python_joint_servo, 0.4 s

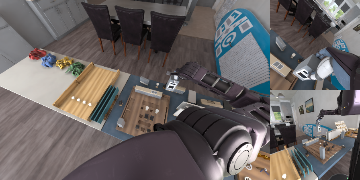R joints -43 68 34 132 36 -81 72, 339 -419 286, -1 0 -100, 73 -68 -1, 37, tips 13 14 104, 20 63 105, 5 64 105, -9 36 47, -18 35 43. Torso joints 802. Base. Head -25 58. Camera 112 -33 748, 48 -22 -85, -42 -91 0
arm.servo_j([-0.746, 1.179, 0.597, 2.298, 0.625, -1.418, 1.255])
arm.gripper.move(0.037)
arm.move_thumb(0.013, 0.014, 0.104)
arm.move_index(0.020, 0.063, 0.105)
arm.move_middle(0.005, 0.064, 0.105)
arm.move_ring(-0.009, 0.036, 0.047)
arm.move_little(-0.018, 0.035, 0.043)
torso.move(0.802)
base.move(0.000, 0.000, 0.000)
head.move(-0.435, 1.011)

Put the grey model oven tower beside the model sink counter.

arm.servo_j([-0.774, 1.184, 0.573, 2.285, 0.595, -1.376, 1.281])
arm.gripper.move(0.022)
arm.move_thumb(0.014, 0.037, 0.099)
arm.move_index(0.019, 0.052, 0.103)
arm.move_middle(0.005, 0.054, 0.102)
arm.move_little(-0.018, 0.036, 0.043)
base.move(0.000, 0.000, -0.001)
head.move(-0.432, 1.012)
